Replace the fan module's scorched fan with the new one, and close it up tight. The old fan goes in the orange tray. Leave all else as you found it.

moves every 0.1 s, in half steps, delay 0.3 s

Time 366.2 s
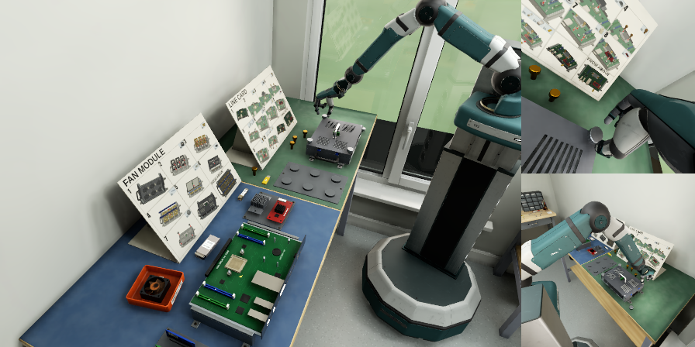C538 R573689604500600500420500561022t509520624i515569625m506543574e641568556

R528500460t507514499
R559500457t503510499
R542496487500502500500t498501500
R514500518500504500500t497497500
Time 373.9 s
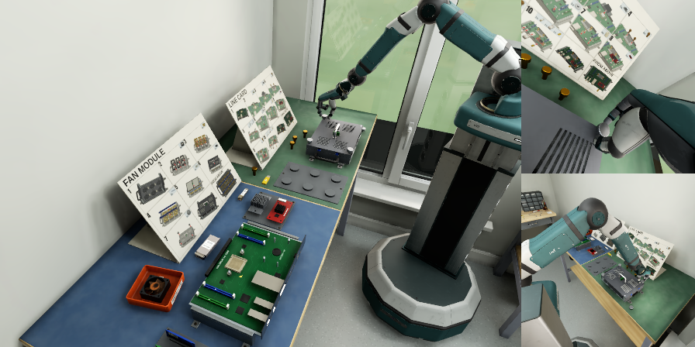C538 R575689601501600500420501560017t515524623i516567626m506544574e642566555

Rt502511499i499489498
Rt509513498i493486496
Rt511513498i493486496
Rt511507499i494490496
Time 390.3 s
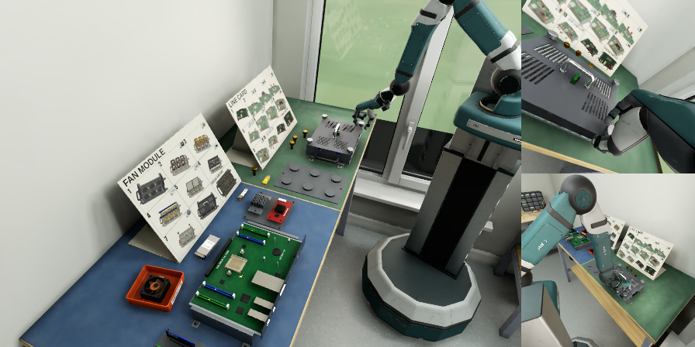C538 R614689578500600501423499564017t519527624i515574626m506543574e653550550

R531500518498508499500i499493499
R535500510500508500500i499491499
R499500529i501489499
R453500555i501489499
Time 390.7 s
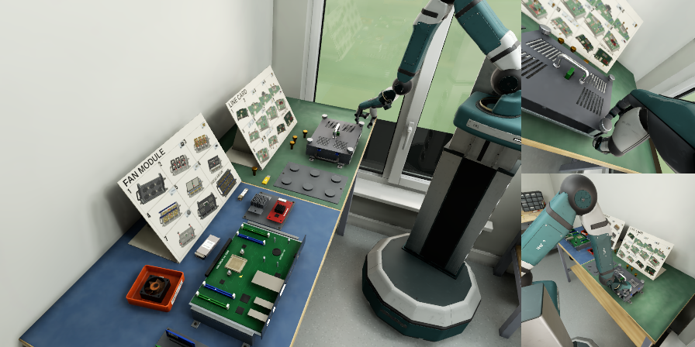C538 R617689582500600500427500568022t515524625i514577626m506543574e655550552

R450502538498498499500i501499500
R477500498500496500500i500502500
R490498475502494501500i500504500
R485500475500494500500t506503500
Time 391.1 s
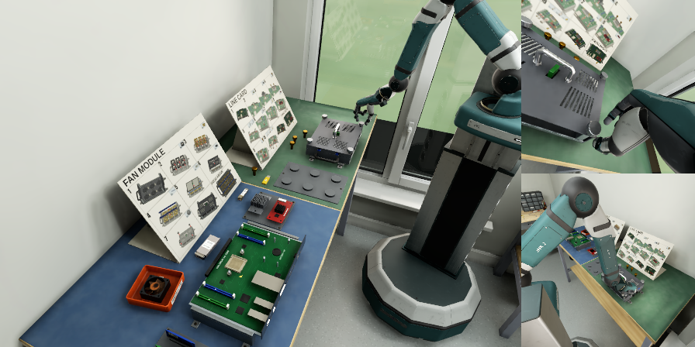C538 R612689589501600500428501569018t513522625i515567625m506543574e654552554

R475500483500494500500
R469498490502494501500t510507499
R501498471t510512499
R545500449t506514498
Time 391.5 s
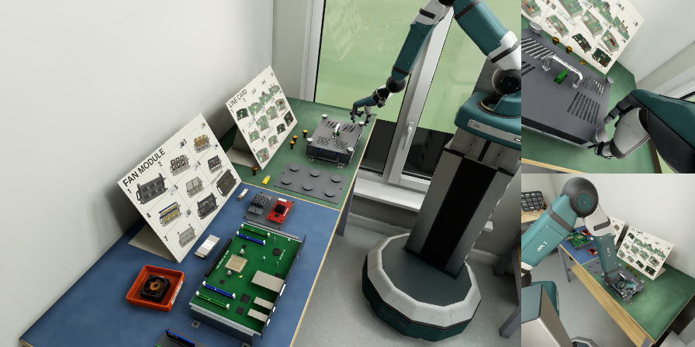C538 R610689585501600500424501565027t509515625i515570625m506543574e652552552

R551500465500502500500t501506499
R525500503500504500500t497499500
R511502523498506499500t496497501i499496500
R518500527498508499500
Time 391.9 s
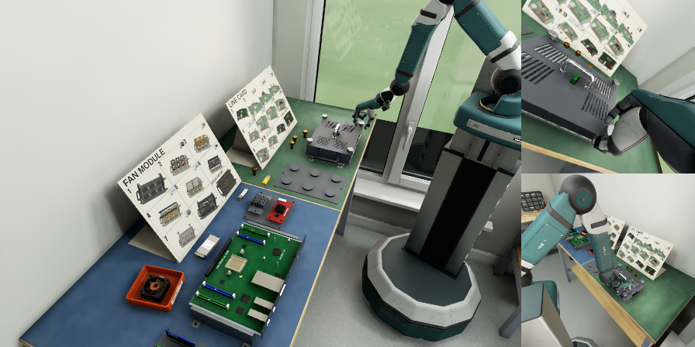C538 R615689578500600501423499564017t519527624i516574626m506543574e653550550

R531500518498508499500i498493499
R535500510500508500500i499491499
R499500529i500489499
R453500555i501489499
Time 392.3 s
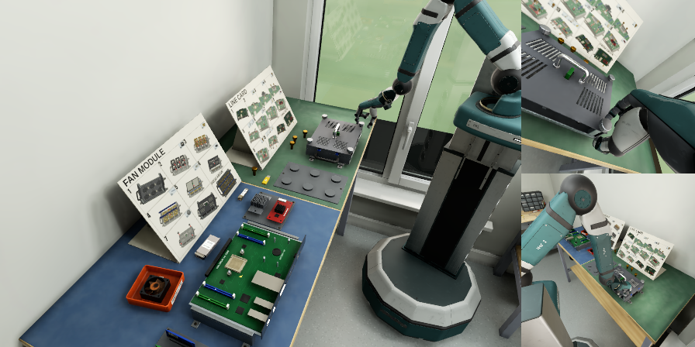C538 R617689582500600500427500568022t515524624i515577626m506543574e655550552

R450502538498498499500i501499500
R478500496500496500500i500503500
R501498471502494501500
R512500466t506502500
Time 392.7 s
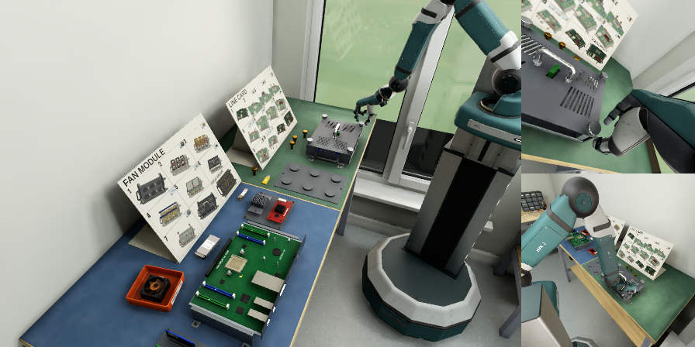C538 R612689589501600500428501569018t513522625i515567625m506543574e654552555

R510500476500498500500t507503500i500501500
R504500491t503501500
Rt500501500
Rt499500500
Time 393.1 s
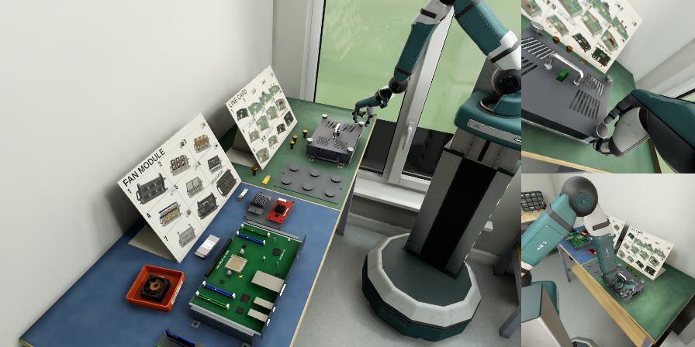C538 R613689584500600500425500567019t516523625i515570625m506543574e653551553

R501500498
R505500476500496500500
R512500452500494500500
R510500469
R507500504498502499500i500494499
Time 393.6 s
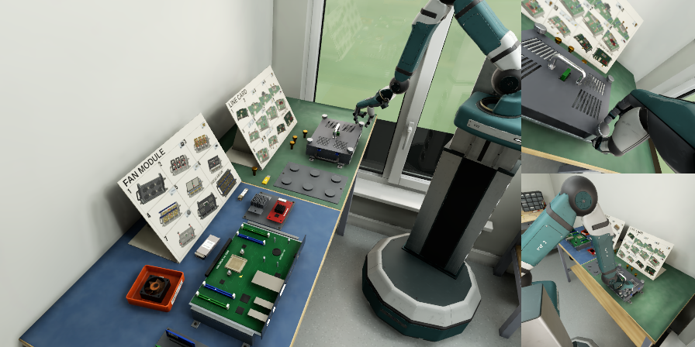C538 R614689583500600500425500566018t516524625i515570625m506543574e653551552

R512500521498506499500i500491499
R520502523500508500500i499491499
R530502517500508500500i500489499
R533500509500508500500i500488499
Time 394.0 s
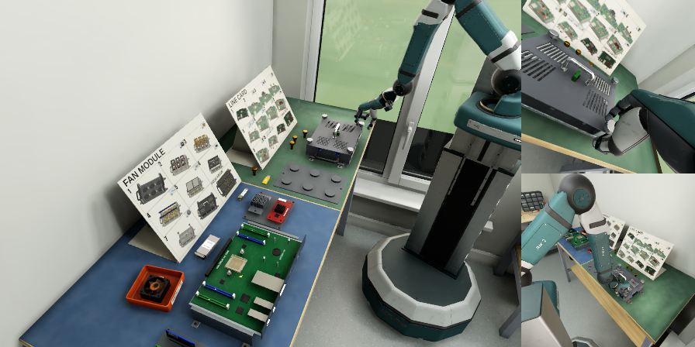C538 R615689579500600500424500565021t516524625i516576626m506543574e654550551

R499500529i501487498
R453500555i501488498
R449500535499498497500i500498499
R478500496500494500500i500504501
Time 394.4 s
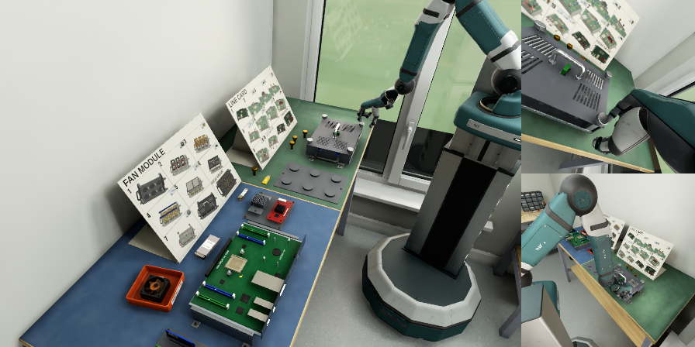C538 R619689583500600500428500569019t516524625i514571626m506543574e655551554

R489498477502494501500i500506501
R485500475500494500500
R475500483500494500500t508504500
R469500490500494500500t510508499
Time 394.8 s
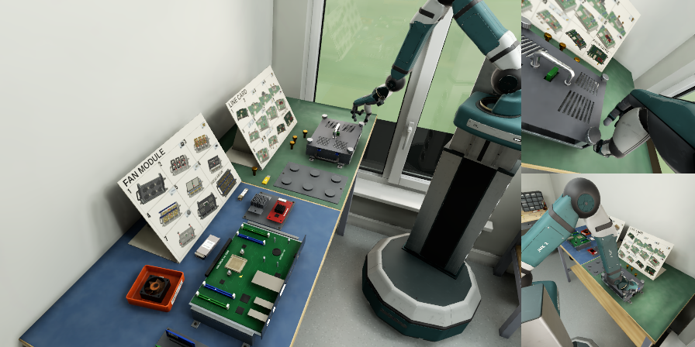C538 R612689588500600500426500568019t510521624i515567625m506543574e653552553

R502498472t510512499
R547498449t506514498
R551498465501502503500t501505499
R523500502502504501500t497499500
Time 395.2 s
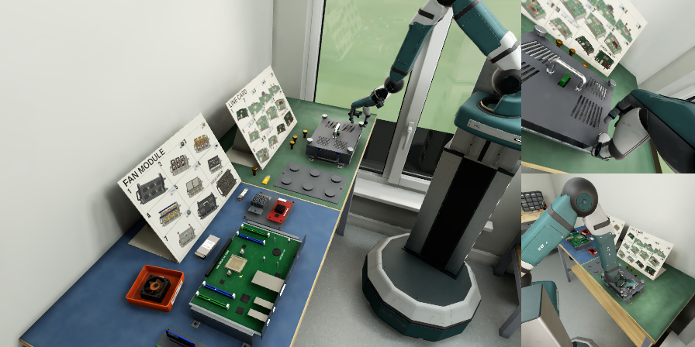C538 R608689583501600500423501564024t516517625i515570625m506543574e652552551

R513502524498506499500t496497501
R518502527498508499500
R531500518498508499500i498493499
R537500511500508500500i498491499
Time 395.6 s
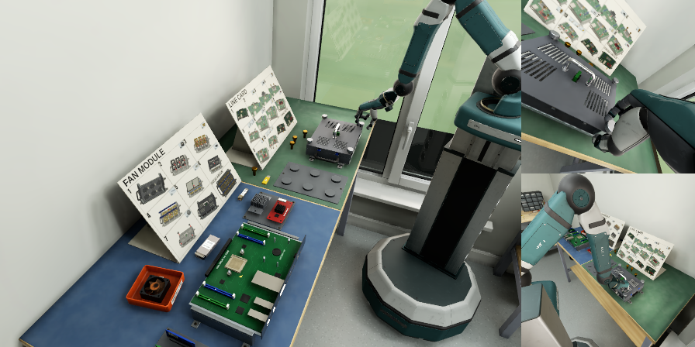C538 R614689579500600501424499565018t517526624i517574626m506543574e653550551

R499502529i500488499
R451500554i501489499
R450500538498498499500i501499500
R479500498500496500500i500503500
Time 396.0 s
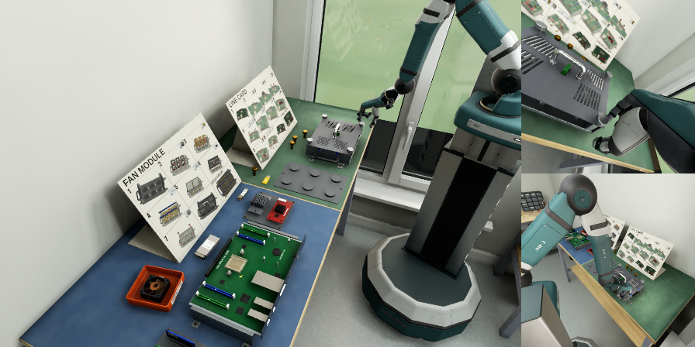C538 R619689583500600500428500569019t515523624i514572626m506543574e655551554

R489498477502494501500
R485500475500494500500
R475500483500494500500t508504500
R469498490500494500500t510508499
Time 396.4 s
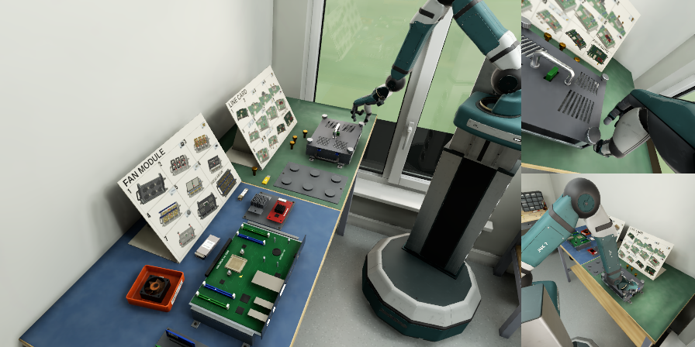C538 R612689588500600500426500568020t510521624i515569625m506543574e653552553

R502498472t510512499
R547500449t506514498
R551500465t500505499
R524500501500504500500t497499500
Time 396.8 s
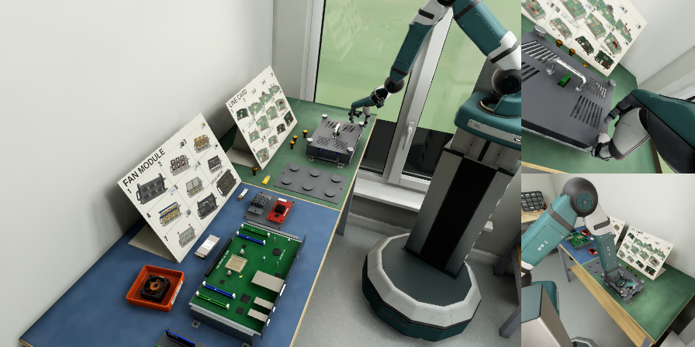C538 R608689583501600500423501564025t516517625i515570625m506543574e652552551

R513502524500508500500t496497501
R520500528500508500500i499495499
R531500518498508499500i499493499
R535500510498508499500i499490499
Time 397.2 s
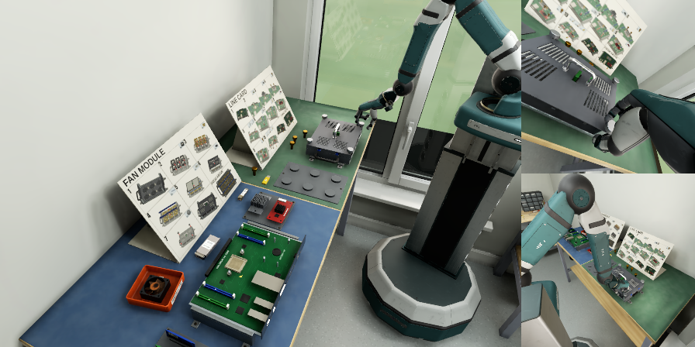C538 R614689579500600500424500565018t517526624i516575626m506543574e653550551

R499500529i500488499
R451500554i501489499
R450502538500498500500i501499500
R478500496500496500500i500503500
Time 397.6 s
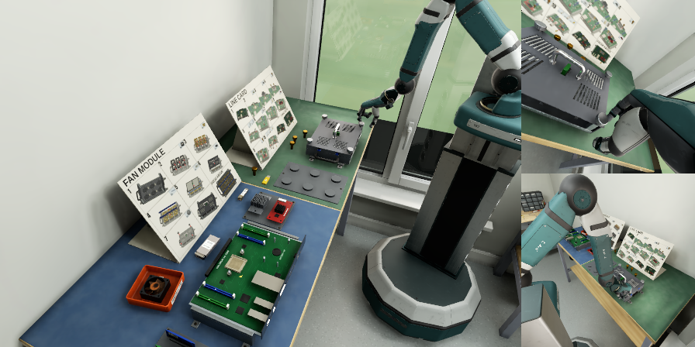C538 R619689583500600500428500569019t515523624i514572625m506543574e655550554

R489498477502494501500
R485500475502494501500t506502500
R475500483500494500500t509503500
R469498490500494500500t512507500i500501500
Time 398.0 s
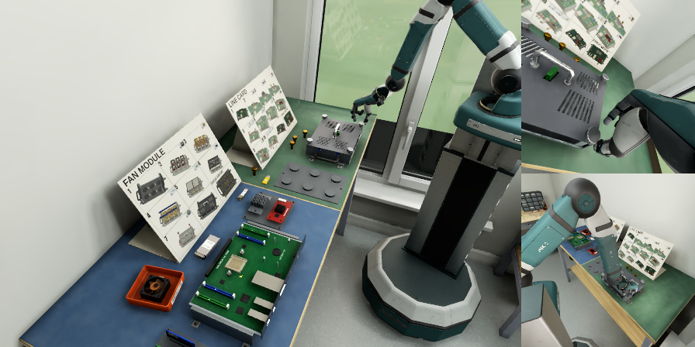C538 R612689588500600500426501568020t509521624i515568625m506543574e653552553

R501498470t514511499
R544498446t513516499
R551500465t502507499
R527500504500504500500t497500500
